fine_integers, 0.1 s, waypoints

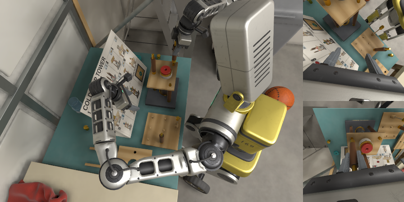R 367 -146 297, 22 15 -96, -57 82 0, 21. L 414 144 227, -25 -39 -88, -84 55 0, 76. Base. Camera 112 405 971, 28 -36 -89, -85 -53 -5
36709,-14617,29668,-8547,27472,1172,2096,41419,14378,22680,12858,-23719,3191,7573,0,0,0

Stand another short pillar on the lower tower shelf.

36696,-14610,29065,-8577,27592,1153,34,41432,14373,22702,12859,-23719,3190,7573,-67,4,-2
